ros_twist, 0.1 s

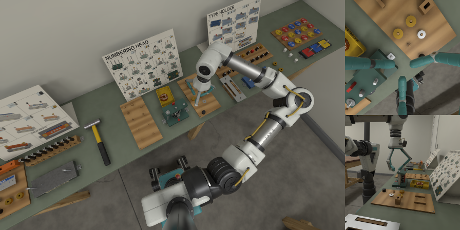R 455 -290 119, 0 1 -100, -90 -43 0, 30, tips 0 -21 167, 18 10 167, -19 11 167. Camera 141 -29 868, 34 -12 -93, -35 -94 0

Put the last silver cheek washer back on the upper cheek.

twist: {linear: {x: 0.016, y: -0.152, z: -0.115}, angular: {x: 0.00, y: 0.02, z: 0.25}}
gripper: {position: 0.030}
thumb: {thumb_x: 0.000, thumb_y: 0.000, thumb_z: 0.000}
index: {index_x: 0.000, index_y: 0.000, index_z: 0.000}
middle: {middle_x: 0.000, middle_y: 0.000, middle_z: 0.000}
